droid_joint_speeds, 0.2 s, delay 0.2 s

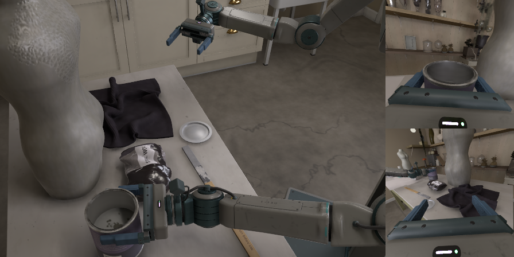R joints 36 -7 59 74 -82 96, 707 39 171, 9 98 -18, 100 -9 0, 110. L joints -9 47 83 -70 -28 -59, 575 692 134, 87 50 0, 50 -87 1, 104. Torso joints 916. Camera 247 1005 756, 30 -68 -67, -91 -41 1

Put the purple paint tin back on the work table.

[0.00, 0.00, 0.00, 0.00, 0.00, 0.00, 0.00, 0.03, -0.04, -0.06, -0.12, 0.02, 0.08, 0.20, 0.000]
